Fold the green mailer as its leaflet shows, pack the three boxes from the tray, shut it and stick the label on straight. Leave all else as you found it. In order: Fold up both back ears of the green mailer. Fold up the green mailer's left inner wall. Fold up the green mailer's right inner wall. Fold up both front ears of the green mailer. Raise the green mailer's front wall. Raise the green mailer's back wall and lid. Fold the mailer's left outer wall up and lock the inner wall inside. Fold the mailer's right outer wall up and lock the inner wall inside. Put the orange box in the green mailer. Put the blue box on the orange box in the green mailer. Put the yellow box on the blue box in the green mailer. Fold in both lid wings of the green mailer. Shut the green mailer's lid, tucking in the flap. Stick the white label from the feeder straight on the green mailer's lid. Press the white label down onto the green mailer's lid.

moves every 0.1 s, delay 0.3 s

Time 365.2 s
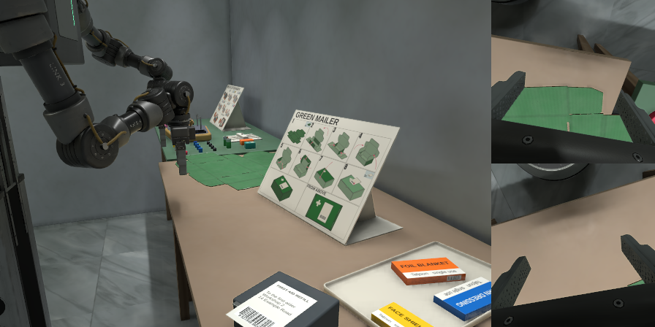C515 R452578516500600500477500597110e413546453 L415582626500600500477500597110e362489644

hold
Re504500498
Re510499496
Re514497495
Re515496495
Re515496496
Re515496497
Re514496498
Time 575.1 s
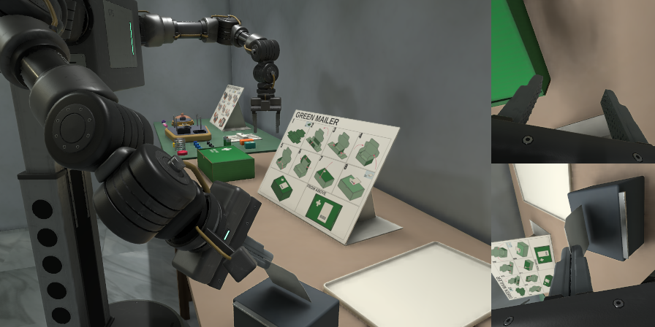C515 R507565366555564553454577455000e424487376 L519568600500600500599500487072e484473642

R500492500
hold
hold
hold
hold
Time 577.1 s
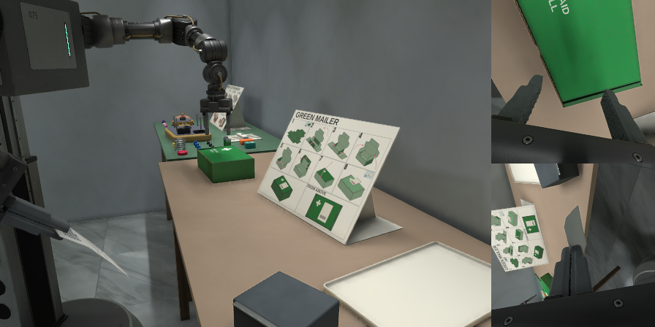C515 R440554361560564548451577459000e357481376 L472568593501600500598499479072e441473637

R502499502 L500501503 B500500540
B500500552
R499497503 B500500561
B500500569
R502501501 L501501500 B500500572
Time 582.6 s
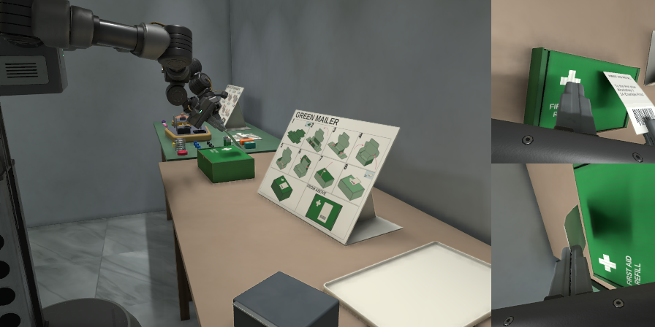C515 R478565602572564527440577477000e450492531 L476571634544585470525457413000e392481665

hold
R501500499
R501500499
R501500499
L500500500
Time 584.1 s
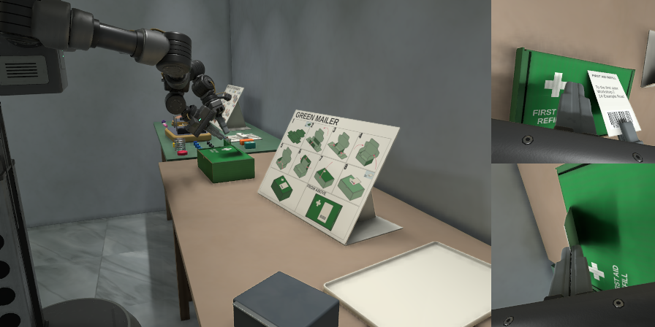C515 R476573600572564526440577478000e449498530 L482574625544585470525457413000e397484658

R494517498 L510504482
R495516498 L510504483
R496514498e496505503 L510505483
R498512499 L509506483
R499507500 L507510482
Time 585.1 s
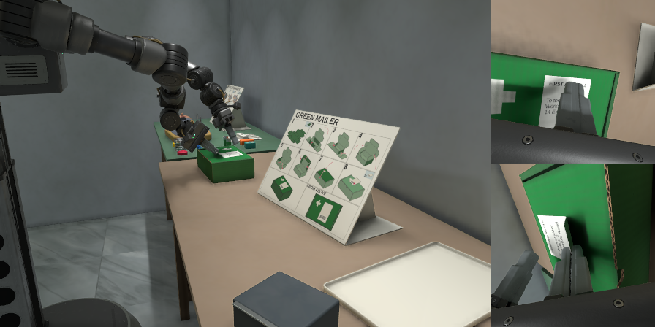C515 R472586598572564526440577478000e446504531 L491582607543585470524457413000e406493640

L499511500
R499500500500500500511
hold
R500501500
hold
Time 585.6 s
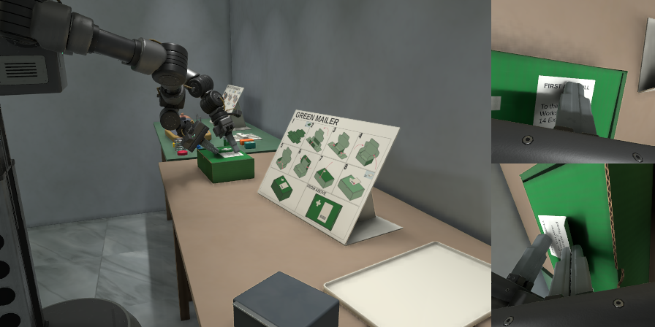C515 R472585598572564526440577478000e446504531 L491587604544585469524456413000e406498636

R499499500500500501500
R495495498499500504500
R491490497497500507500
R490487495497500508500
R491487493497500509510
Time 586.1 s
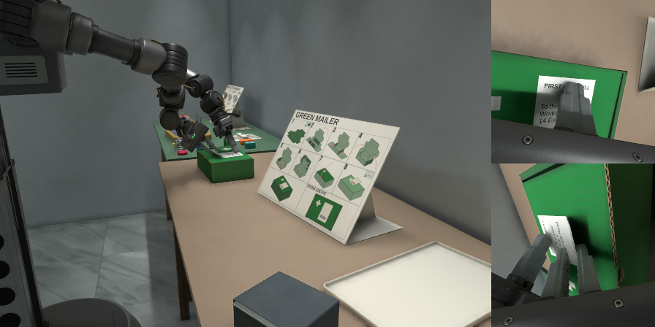C515 R470585598571566526438575477011e447504531 L491588604544585469524456413000e406498636

R497486486496501510500
R504484477495501511518 L500503501
R511485468496500512500e520475473 L500498501
R516487461496500512510e523469466 L497492500
R518486457496500511500e521474461 L483491494e495485520
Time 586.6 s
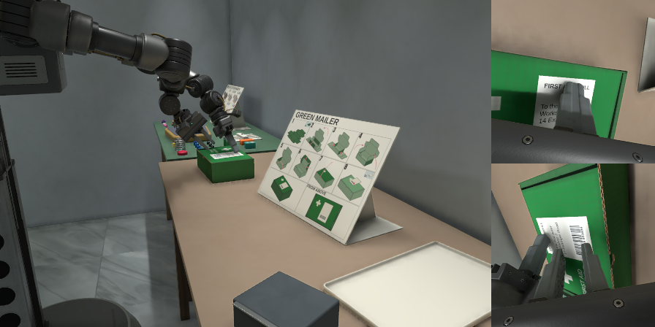C515 R467577591558579521426562473030e452499525 L491587604544584469524456413000e406498636

R516486458496500511510e517476460 L470496489
R515486458496500511500e514477460 L475505492
R514487461496500510500 L490512497
R509493476497500506500 L499512499
R505498492 L502504500
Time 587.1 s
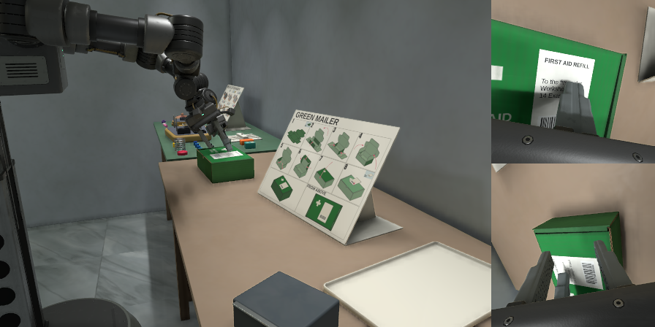C515 R476569570540590515415543469050e462485505 L482586601544585470524457413000e404493645

L500498501
L496491500
L483487494
L470488489
R499499499 L476498491
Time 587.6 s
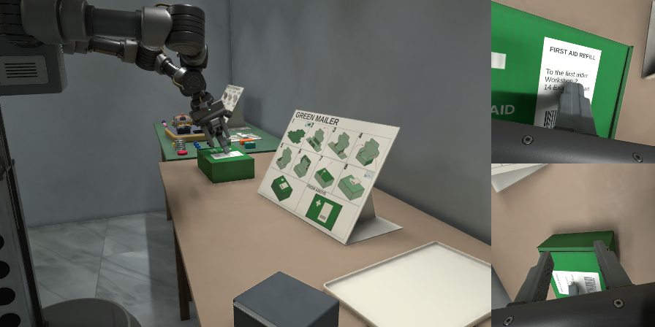C515 R478568564536593513413538468050e463483499 L481586601543585470524457413000e403493645

L491508497
L499515500
L501515500
L500509499
L499503500
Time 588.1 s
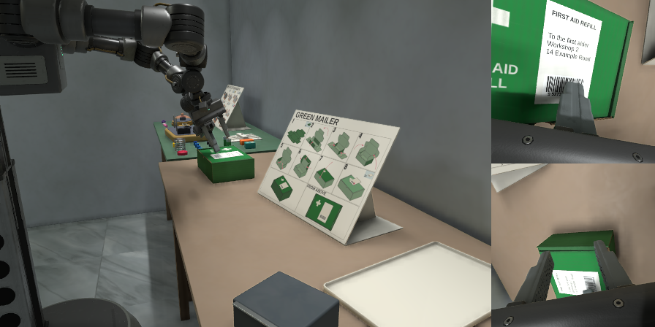C515 R478567564536593513413538468050e463483499 L473587598544585470524457413000e401493650

L499496500
L499487502500500501510
L498474509500500500500
L493467517500500500522e491472521
L490469526e488473524
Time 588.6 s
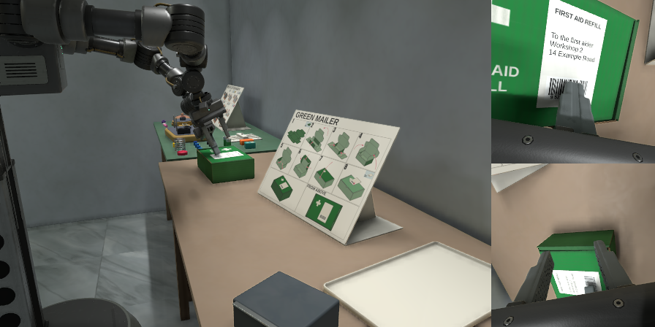C515 R478568564536593513413538468050e463483499 L473586598543585470524457413000e400492651

L488476532500500500514e485478525
L487481536
L487483537500500500514
L486484538
L487485535
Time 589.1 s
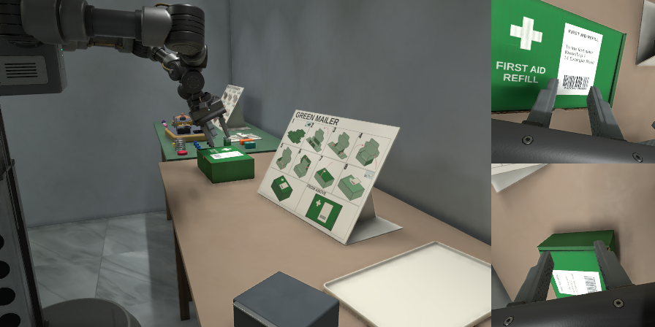C515 R478567564536593513413538468050e463483499 L467571612544585470524457413036e393480664

L492491521
hold
L500500500
hold
hold
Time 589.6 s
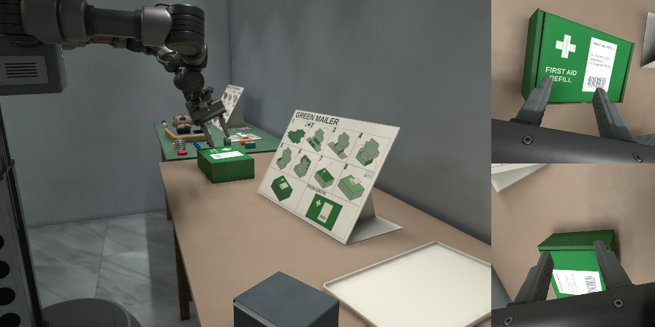C515 R478567564536593513413538468050e463483499 L462565626544585470524457413050e384475673

hold
L500500500
hold
hold
hold
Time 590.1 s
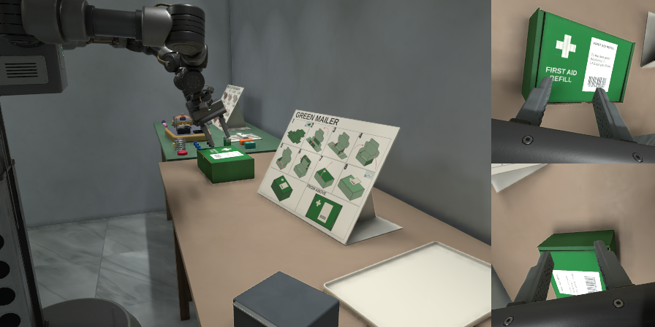C515 R478567564536593513413538468050e463483499 L462565626544585470524457413050e384475673

hold
hold
hold
hold
hold
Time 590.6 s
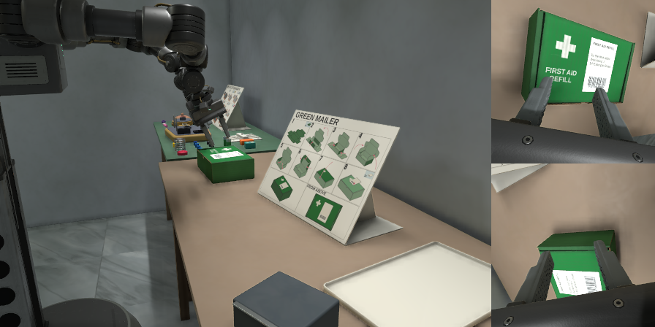C515 R478568564536593513413538468050e463483499 L463565626544585470524457413050e384475673

hold
hold
hold
hold
hold
